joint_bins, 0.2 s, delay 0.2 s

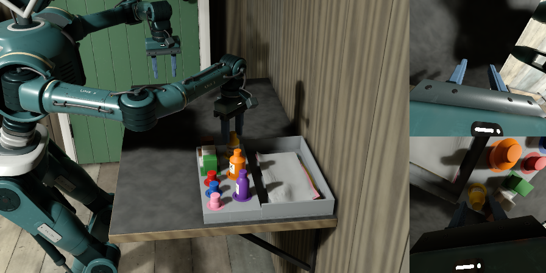R joints 85 25 -79 63 82 -96 -95, 587 -176 925, 0 -1 -100, -74 -68 1, 49. L joints 92 38 -77 111 -84 103 -14, 407 128 1005, 0 0 -100, -100 -4 0, 49. Torso joints 358. Base. Camera 405 -1355 1608, 7 86 -50, 99 -10 -3

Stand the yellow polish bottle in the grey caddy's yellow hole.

132 135 132 145 132 119 137 133 128 128 128 128 128 128 128 113 128 128 128 128
